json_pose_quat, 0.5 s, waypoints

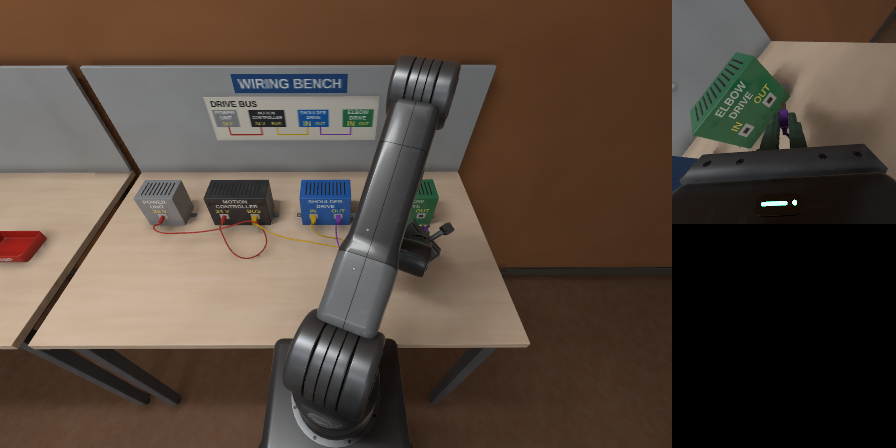R 512 -262 75, 79 -35 -50, -59 -66 -46, 12. Base. Head 0 48. Camera -89 -1 777, 67 0 -74, 0 -100 0
{"arm": {"position": [0.512, -0.262, 0.075], "rotation": [0.035, -0.764, 0.408, -0.499], "gripper": 0.012}, "base": [0.000, 0.000, 0.000], "head": [-0.001, 0.837]}

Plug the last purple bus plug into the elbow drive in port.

{"arm": {"position": [0.519, -0.245, 0.080], "rotation": [0.223, -0.740, 0.416, -0.479], "gripper": 0.000}}
